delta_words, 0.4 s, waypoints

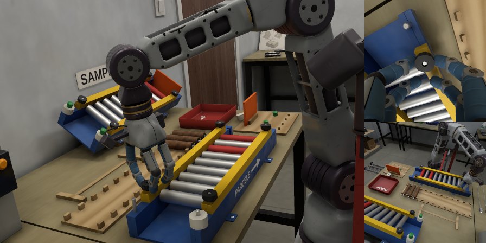R -97 346 706, 7 100 5, -63 0 77, 24, tips 18 -20 147, 18 20 147, -18 15 145, -18 -14 145. Camera 434, -3 30 95, 99 10 0

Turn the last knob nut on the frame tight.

R right 3 near 15 cw 55 close 15t500506498i500494498m500500500r500499501
